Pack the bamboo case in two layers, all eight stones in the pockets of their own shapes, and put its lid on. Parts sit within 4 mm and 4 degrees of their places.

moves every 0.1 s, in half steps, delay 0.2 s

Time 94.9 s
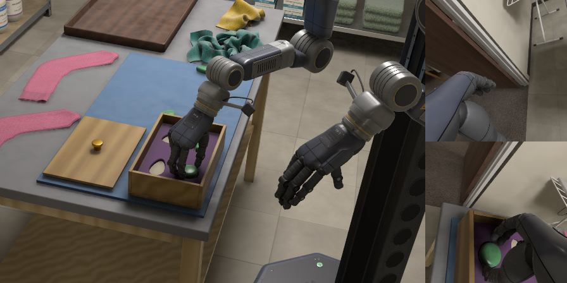C535 R505733568500600500433500425043t514518624i524576625m506576625r490540563l478540556e578688641 L559680487500600500593500537096t515512623i521394624m504394625r487393622l472396602e647671506

Rr500500502l500500502
Rl500500502
R502496505
R502484510l501500501
R502470519
R503462546500496500500l501500501
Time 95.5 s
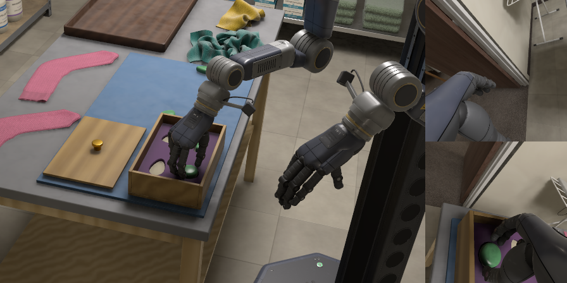C535 R505733568500600500433500425043t514518624i524576625m506576625r490541566l478540558e578688642 L559680487500600500593500537096t515512623i521394624m504394625r487393622l472396602e647671506

R505462575500492500500l500499501
R508472596498490499500
R508482607500490500500
R508490612501488498500
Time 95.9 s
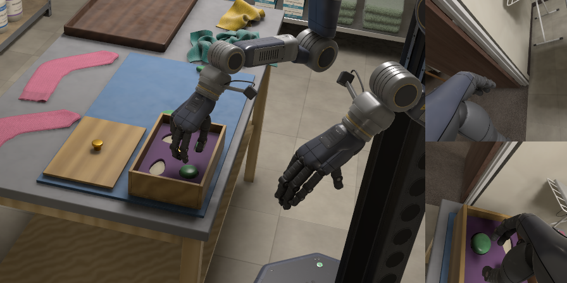C535 R506725579499600500436499423043t515518624i524576625m506576625r490541566l479539559e585688645 L559680487500600500593500537096t515512623i521394624m504394625r487393622l472396602e647672506

R507496613501488498500
R508498612500488500500
R510500612500488500500
R510500612500488500500
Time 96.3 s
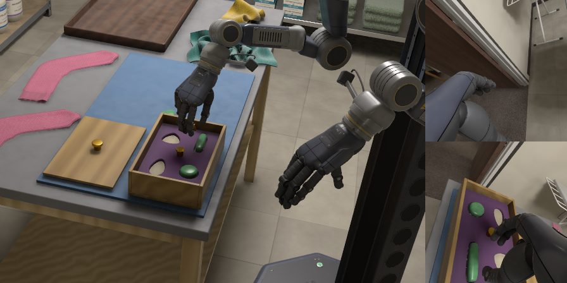C535 R507723604500600499443499418043t515518624i524576625m506576625r490541566l478539560e593687646 L559680487500600500593500537096t515512623i521394624m504394625r487393622l472396602e647671506

R508500612503488499500
R507500613503488499500
R507500613500488500500
R508500612500488500500
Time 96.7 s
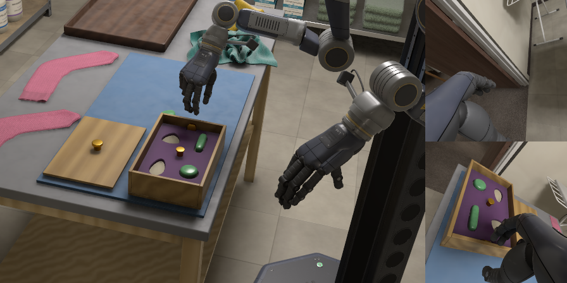C535 R509723628500600500451500413043t515518624i524576625m506576625r490541566l478539560e592688643 L559680487500600500593500537096t515512623i521394624m504394625r487393622l472396602e647671506

R508500612501490498500
R508500612503490499500
R508500612503488499500
R508500612501488498500
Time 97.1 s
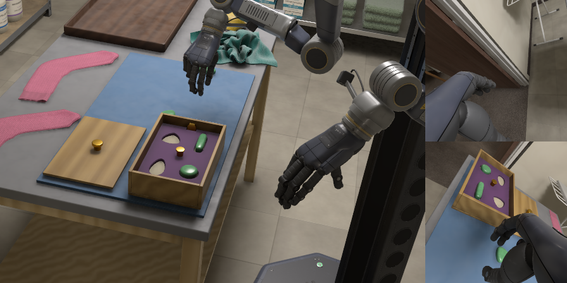C535 R511723653500600499458499409043t515518624i524576625m506576625r490541566l478539560e580688640 L559680487500600500593500537096t515512623i521394624m504394625r487393622l472396602e647671506

R507500609501488498500
R504502592503490499500e452488553
R502502576503492499500e489492567
R506502569503494499500e501492569
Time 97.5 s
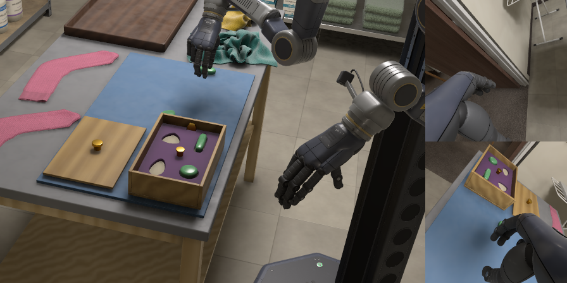C535 R512723676499600498466498406043t514518624i524576625m506576625r490541566l478539560e564686648 L559680488500600500593500537096t515512623i521394624m504394625r487393622l472396602e647671506

R508506579502492501500e492486569
R510512597502490501500e476476575
R508518601500490500500e470468574
R506528591500492500500
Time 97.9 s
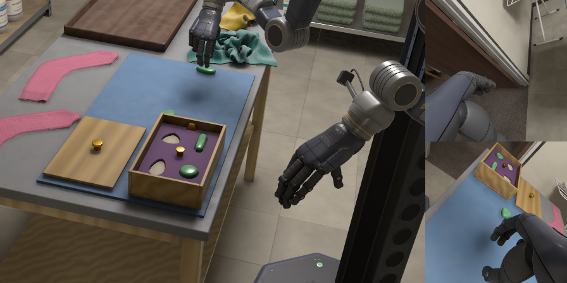C535 R514724693500600499472499404043t515518624i524576625m506576625r490541566l478539560e561683663 L559680488500600500593500537096t515512623i521394624m504394625r487393622l472396602e647671506

R506532564502494501500
R504532535502496501500
R503522512
hold
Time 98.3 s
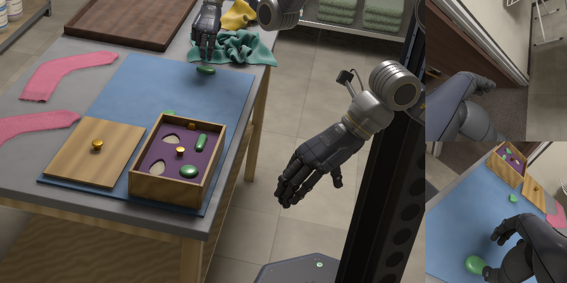C535 R515731710500600499477499403043t515518624i524576625m506576625r490541566l478539560e557676675 L559680488500600500593500537096t515512623i521394624m504394625r487393622l472396602e647671506

hold
hold
hold
hold
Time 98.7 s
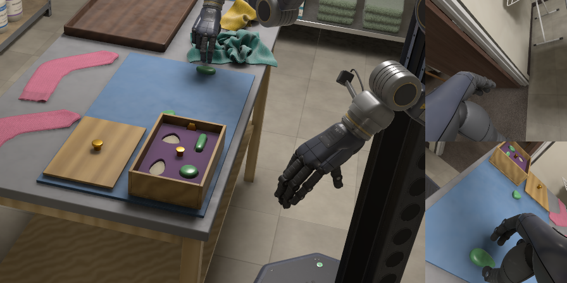C535 R515733711500600499478499403043t515518624i524576625m506576625r490541566l478539560e557676675 L559680488500600500593500537096t515512623i521394624m504394625r487393622l472396602e647671506

R503500499
R503500497
hold
hold
R502500501
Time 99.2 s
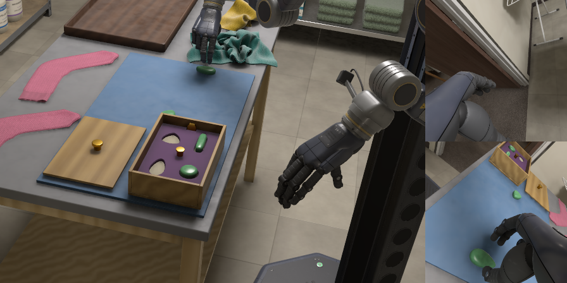C535 R515733710500600500478499403043t515518624i524576625m506576625r490541566l478539560e557677675 L559680488500600500593500537096t515512623i521394624m504394625r487393622l472396602e647671506

R500512500
R501524498
R503536499
R503544499t500504500i500495500m500495500
R502538501t501512500i500488500m500488500
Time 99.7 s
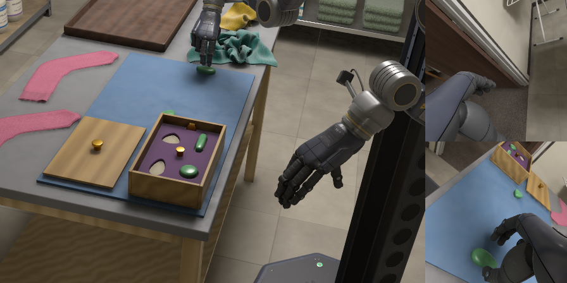C535 R515736710500600499478499403043t514518624i524576625m506576625r490541566l478539560e557676676 L559680488500600500593500537096t515512623i521394624m504394625r487393622l472396602e647671506

R502526501t500512500i500488500m500488500
Rt500505499i500498499m500498499
R503504499t501510497i499497498m500497498r500500498l501501498
Rt502516495i499494498m500494497r500500497
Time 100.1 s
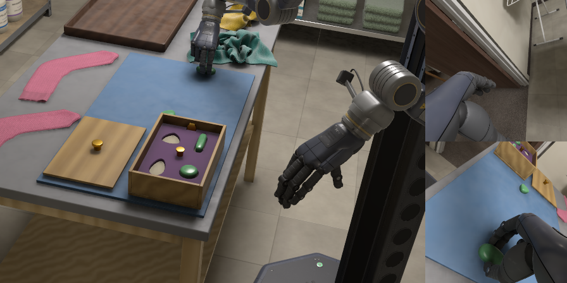C535 R515744710500600499478499403027t515525625i524567626m506567626r490541566l478539560e557675677 L559680488500600500593500537096t515512623i521394624m504394625r487393622l472396602e647671506

R503500499501500498500i499492498m500493497l501501497
Rt501515496i499491498m500492497r500500497
R501500498500500500500r500500497l500500498
R500496500r500500497l500500498
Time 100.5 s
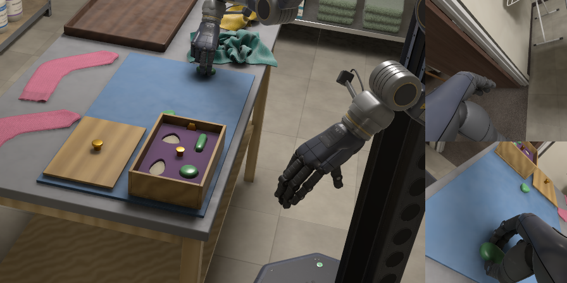C535 R515744710500600500477500403026t515527624i524568625m506568625r490541563l479540557e557676677 L559680488500600500593500537096t515512623i521394624m504394625r487393622l472396602e647671506

R500484500r500500497l500500498
R502464496500502500500
R500442487500506500500r500501497l500501498
R496424472500508500500
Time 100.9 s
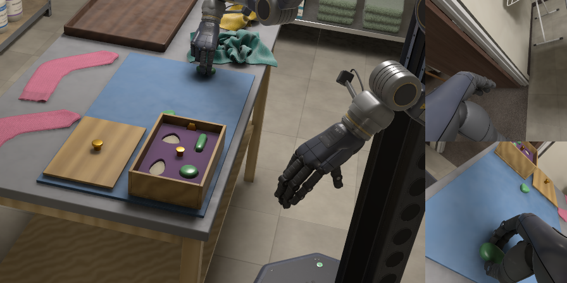C535 R515742710500600500477500403026t515527624i524568625m506568625r490540560l479540554e557676675 L559680488500600500593500537096t515512623i521394624m504394625r487393622l472396602e647671506

R491422447500516500500
R488430426500524500500r500501498l500501498
R485448409500528500500
R483466399497530501500
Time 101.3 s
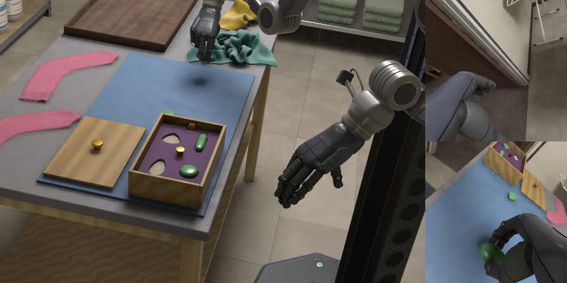C535 R513726702500600500468500405026t515527624i524568625m506568625r490541557l478541553e560682665 L559680488500600500593500537096t515512623i521394624m504394625r487393622l472396602e647671506

R482482395497534501500
R482492395500534500500
R482498395500534500500
R481498394499534502500
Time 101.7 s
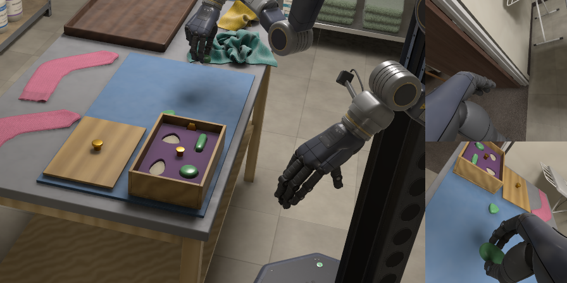C535 R509720680500600500446500416026t515527624i524568625m506568625r490542556l478542551e571687649 L559680488500600500593500537096t515512623i521394624m504394625r487393622l472396602e647671506

R481500394499534502500
R481500394497534501500
R482500395497534501500
R482498395499534502500
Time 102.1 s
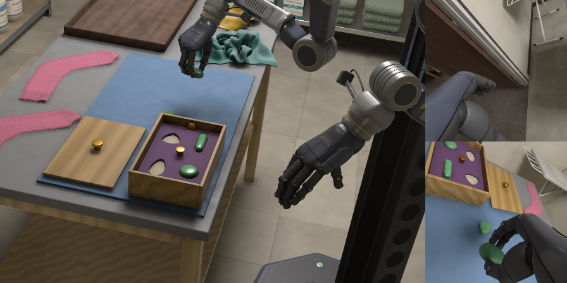C535 R504720656500600500427501432026t515527624i524568625m506568625r490542556l478542551e587688640 L559680488500600500593500537096t515512623i521394624m504394625r487393622l472396602e647671506

R481498394500534500500
R480500396500534500500
R480500396499534502500
R481500394497534501500
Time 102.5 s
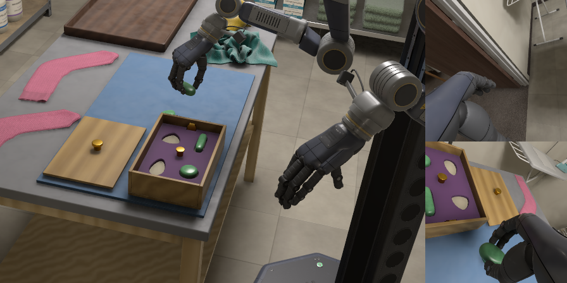C535 R500720632501600501412501452026t515527624i524568625m506568625r490542556l478542551e595687641 L559680487500600500593500537096t515512623i521394624m504394625r487393622l472396602e647671506

R481498394497534501500
R480498396499536502500
R482500397500536500500
R482500397498534499500
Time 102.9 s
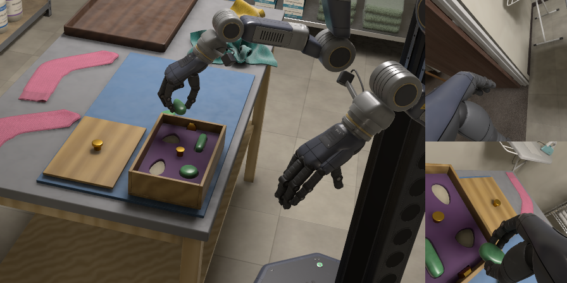C535 R495720609500600500403500476026t515527624i524568625m506568625r490542556l478542551e588688645 L559680487500600500593500537096t515512623i521394624m504394625r487393622l472396602e647671506

R479500398498534499500
R481502399500534500500
R483504408499532502500e397476455
R486506421497528501500
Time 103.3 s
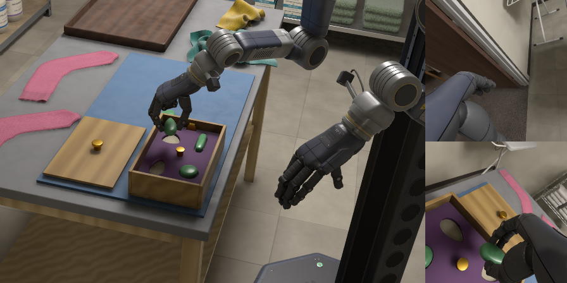C535 R490720586500600501400500501026t515527624i524568625m506568625r490542556l478542551e566686641 L559680487500600500593500537096t515512623i521394624m504394625r487393622l472396602e647671506

R490508445497520501500
R495508467498512499500
R499506488
hold
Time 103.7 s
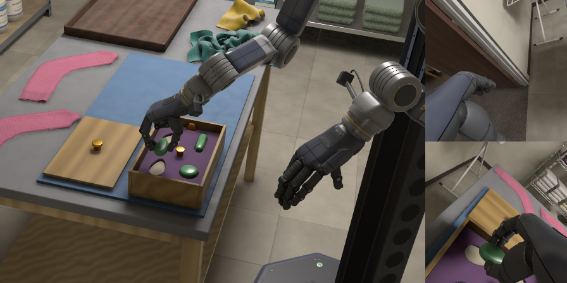C535 R487722570500600500402500519026t515527624i524568625m506568625r490542556l478542551e553682633 L559680487500600500593500537096t515512623i521394624m504394625r487393622l472396602e647672506

Rt502516496m499493498r499501500
hold
hold
hold
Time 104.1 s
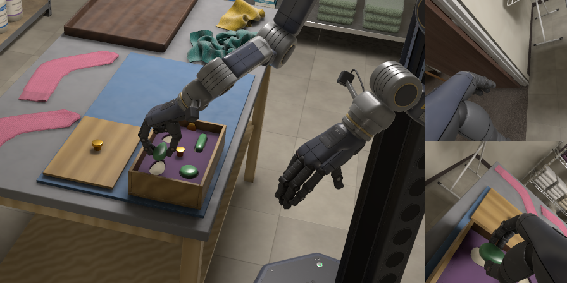C535 R487723569500600500402500520026t515527624i524568625m506568625r490542556l478542551e553682632 L559680487500600500593500537096t515512623i521394624m504394625r487393622l472396602e647672506

hold
R500498504
hold
hold
hold
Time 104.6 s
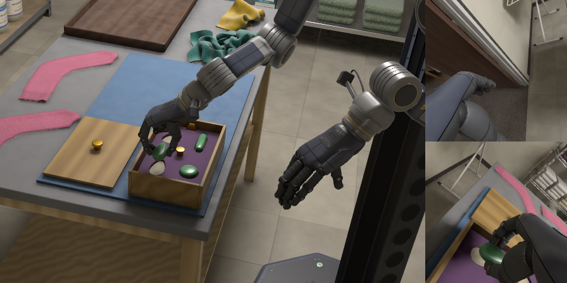C535 R487723569500600500402500520026t515527624i524568625m506568625r490543556l478542551e553682632 L559680487500600500593500537096t515512623i521394624m504394625r487393622l472396602e647672506

R503510503500498500500
R505524504500496500500
R503534503499496502500
R500538504499496502500
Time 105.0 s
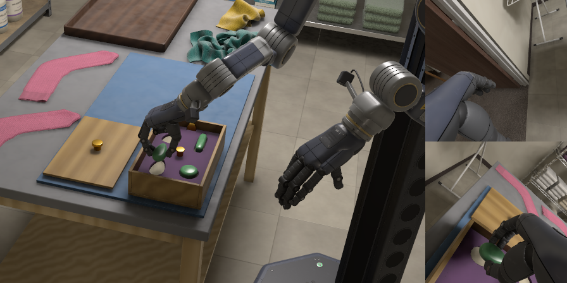C535 R487726569500600500402500519026t515527624i524568625m506568625r490543556l478542551e554682633 L559680487500600500593500537096t515512623i521394624m504394625r487393622l472396602e647671506

R500532504
R501520503t501512497i499494499m500495499
R502508501t500504499i500498499m500498499
Rt500499500i500501500m500501500
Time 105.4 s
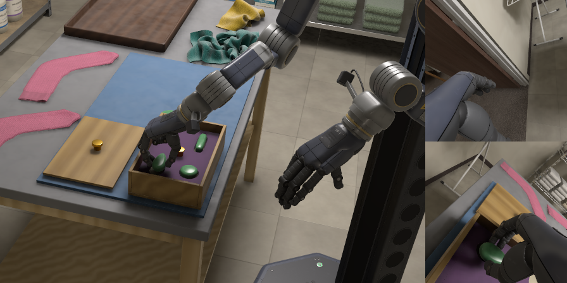C535 R487733570500600500401500517026t515527624i524568625m506568625r490543556l478542551e555683634 L559680487500600500593500537096t515512623i521394624m504394625r487393622l472396602e647671506

Rt500498500i500502500m500502500
Rt500498500i500503500m500503500
Ri500502500m500502500
Rt500498500i500501500r500499502l500499501
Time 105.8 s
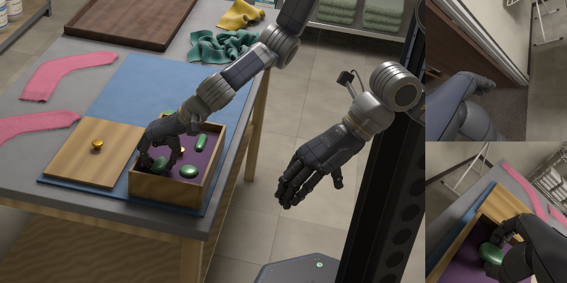C535 R487733570500600500401500517030t515525624i524570625m506570625r490543556l478542551e555683634 L559680487500600500593500537096t515512623i521394624m504394625r487393622l472396602e647671506

Rr500498503
Ri500499500l500499501
R501498503502500510500r500500502l501500501
R499496502504500520500l501500501
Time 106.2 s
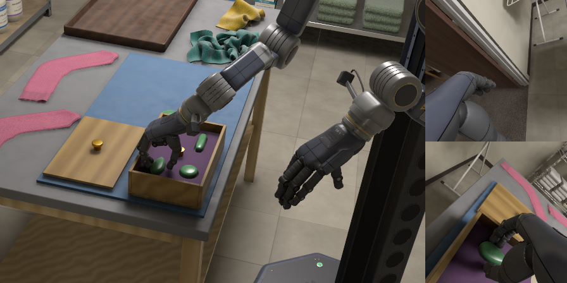C535 R487733570500600500401500517033t515523624i524571625m506571625r490541558l478541552e555683634 L559680487500600500593500537096t515512623i521394624m504394625r487393622l472396602e647671506

R499494502503500523500r500500501l501500502
R499494502502500521500t500499500i500501500r500499503l501498503
R501498503501500512500r500498503l501498503
Rm501501500r500498503l501498503
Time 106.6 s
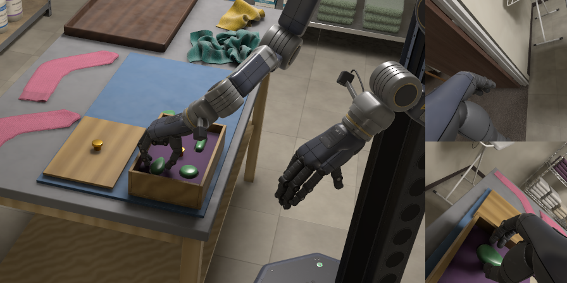C535 R486732570485599502403484517033t515523624i524571625m506571625r490541560l479540554e558684635 L559680487500600500593500537096t515512623i521394624m504394625r487393622l472396602e647671506

Rr500500502l500500502
Rr500500502l500500502
R501496503r500500502
R501484507500498500500r500500502l500500502
R504472515500494500500t500495500i500505500m500505500
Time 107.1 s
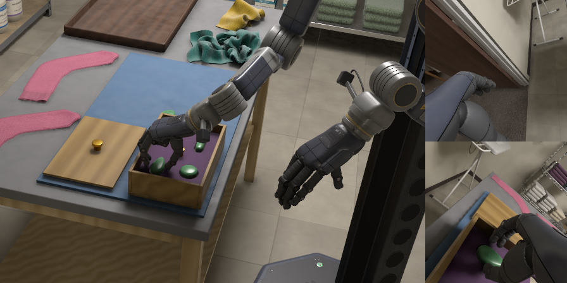C535 R486732570483599503403483517034t515522624i524572625m507572625r490540564l479539558e558684635 L559680487500600500593500537096t515512623i521394624m504394625r487393622l472396602e647671506

R507466538501484498500t500490500i500510500m500509500r500501501
R509466561500474496500
R507472585499464493500
R505478599499456493500
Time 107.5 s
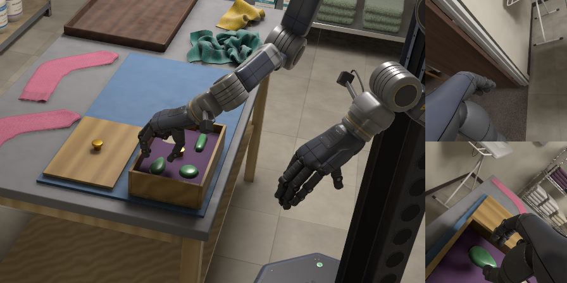C535 R487726575484599502402484508047t515516624i524578625m507578625r490540566l478539559e566686641 L559680487500600500593500537096t515512623i521394624m504394625r487393622l472396602e647672506

R502486600500454496500
R501492598502454496500
R500498599504454495500
R501500602505454494500
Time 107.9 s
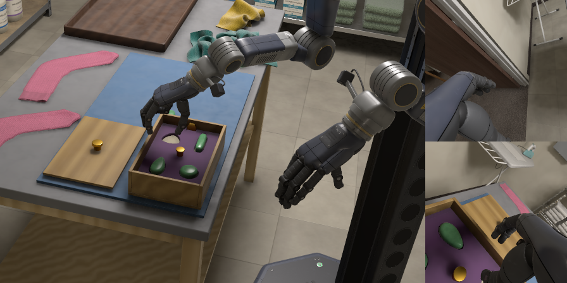C535 R488722595490599497403489477054t515512624i524581625m507581625r490540566l478539559e585688645 L559680488500600500593500537096t515512623i521394624m504394625r487393622l472396602e647671506

R501502602503452493500
R501504602503450495500
R503510603504450495500
R502516600504450495500
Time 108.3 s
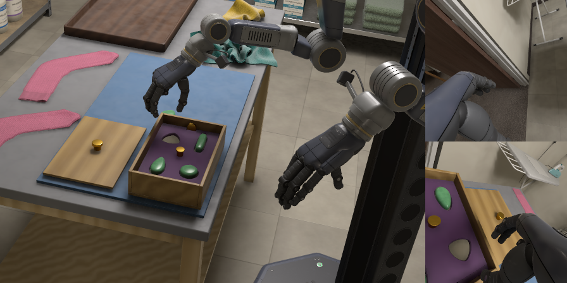C535 R488722618495600496417494445054t515512624i524581625m507581625r490540566l478539559e585688644 L559680487500600500593500537096t515512623i521394624m504394625r487393622l472396602e647671506

R501524589504456495500
R502532572505466498500
R502536547503478499500
R502532525503488499500
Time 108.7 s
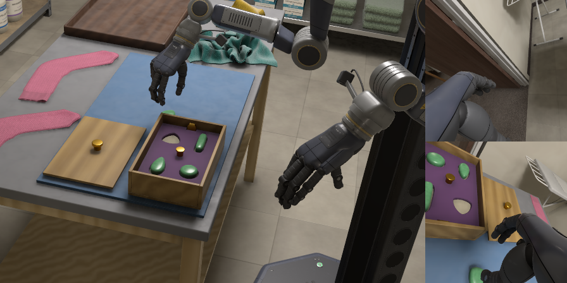C535 R489727638499600498439498420054t515512624i524581625m507581625r490540566l478539559e575688647 L559680488500600500593500537096t515512623i521394624m504394625r487393622l472396602e647671506

R502520510
hold
hold
hold
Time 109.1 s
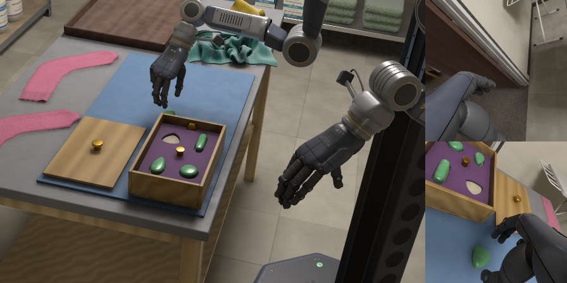C535 R489733643500600500446500416054t515512624i524581625m507581625r490540566l478539559e573688648 L559680488500600500593500537096t515512623i521394624m504394625r487393622l472396602e647671506

hold
hold
R503500499
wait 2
R500510500
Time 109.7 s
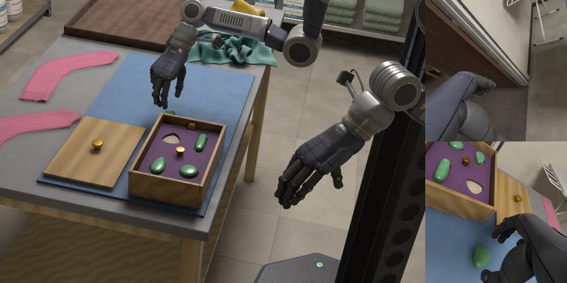C535 R489733643500600500446500416054t515512624i524581625m507581625r490540566l478539559e574688647 L559680488500600500593500537096t515512623i521394624m504394625r487393622l472396602e647671506

R500526500
R502538501500502500500
R502544501t500505500i500496500m500496500
R502538501t500513500i500488500m500488500
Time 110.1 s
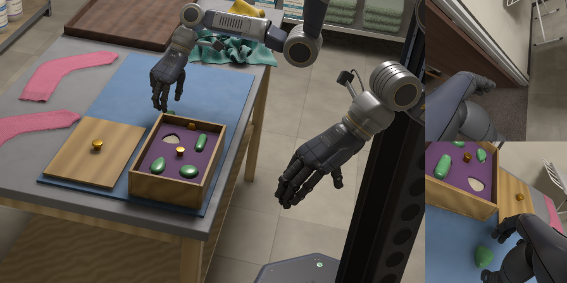C535 R489738643500600500445500416054t515512624i524581625m507581625r490540566l478539559e574688647 L559680488500600500593500537096t515512623i521394624m504394625r487393622l472396602e647671506

R502526501i500488500m500488500
R502512501t500501500i499500500m500499500
Rt501506499i499500500m500499499r500500499l500501499
Rt502513497i499496499m499496498r500500497l501500497
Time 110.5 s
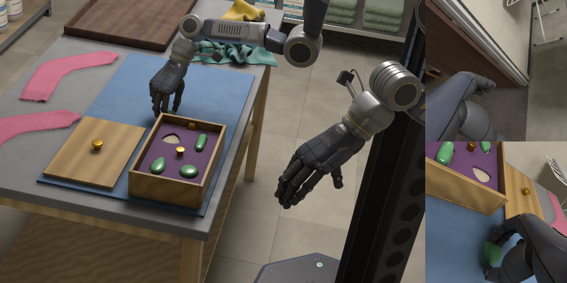C535 R489744642500600500445500416038t514519624i524573625m507573626r490540566l478539559e574688647 L559680487500600500593500537096t515512623i521394624m504394625r487393622l472396602e647671506

Rt502517497i499492499m499493498l501501497
Rt501515497r500500497
Rt501515497i499491498m500491498r500500497l501501498
R502498501l500500498
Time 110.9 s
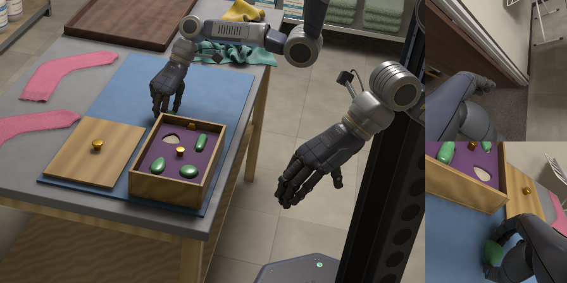C535 R489744642500600500445500416036t515522624i523574625m506573625r490540563l479540556e574688647 L559680488500600500593500537096t515512623i521394624m504394625r487393622l472396602e647671506

R500486500t500515497r500500497l500500498
R500468500t500516497l500500498
R503444495500498500500r500501497l500501498
R504426486500496500500
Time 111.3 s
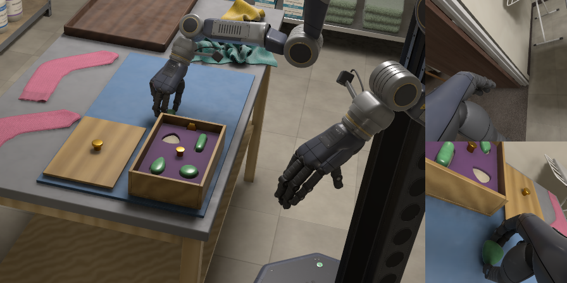C535 R489741642500600500445500416036t515522624i523573625m506572625r490540560l479540554e574688647 L559680488500600500593500537096t515512623i521394624m504394625r487393622l472396602e647671506

R504420467500490500500
R505422447498486499500i500492499r500501498l500501498
R508442426498480499500
R510466412500476500500e488498508
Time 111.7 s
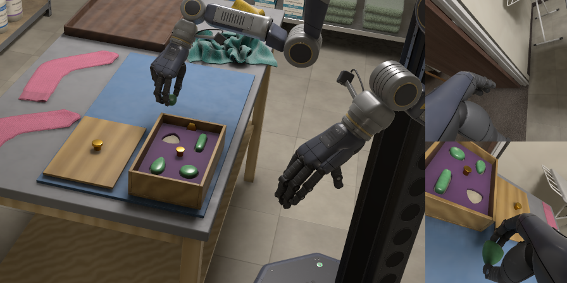C535 R490724635500600500451500413036t515522624i523573625m506572625r490541558l478541552e573688647 L559680488500600500593500537096t515512623i521394624m504394625r487393622l472396602e647671506

R511484404500474500500r499501499
R511496404498474499500
R512506413498476499500
R509508427499480502500
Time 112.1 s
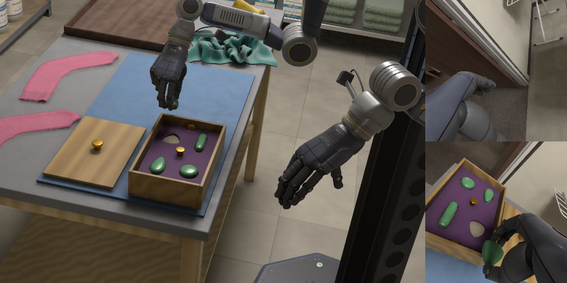C535 R492720615500600500469500405036t515522624i524573625m506572625r490542556l478542551e570687648 L559680487500600500593500537096t515512623i521394624m504394625r487393622l472396602e647671506

R506510450499488502500
R504512473498492499500
R502508490
hold
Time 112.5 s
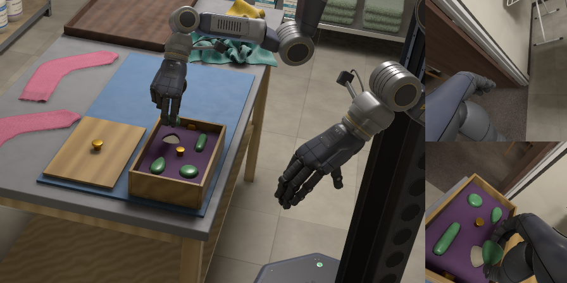C535 R493723603500600500479500402036t515522624i524573625m506572625r490542556l478542551e567687648 L559680487500600500593500537096t515512623i521394624m504394625r487393622l472396602e647671506

hold
hold
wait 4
R501510503500498500500
R503524503501496503500
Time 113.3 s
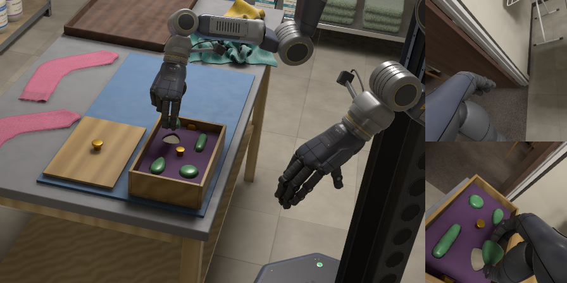C535 R493723602501600500480500402036t515522624i524573625m506572625r490542556l478542551e567687647 L559680487500600500593500537096t515512623i521394624m504394625r487393622l472396602e647671506

R503534503
R501540503500498500500
R501532503
R501520503t500512498i499494499m500494499
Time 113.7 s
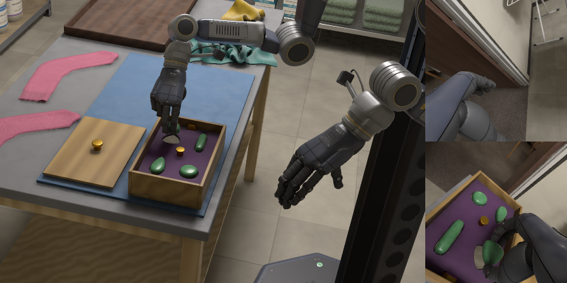C535 R493729603500600500482500402036t515522624i524573625m506572625r490542556l478542551e568687647 L559680487500600500593500537096t515512623i521394624m504394625r487393622l472396602e647671506

R502510501t500504500i500498500m500498500
Rt500499500i500501500m500501500
Rt500498500i500502500m500502500
Rt500497500i500503500m500503500
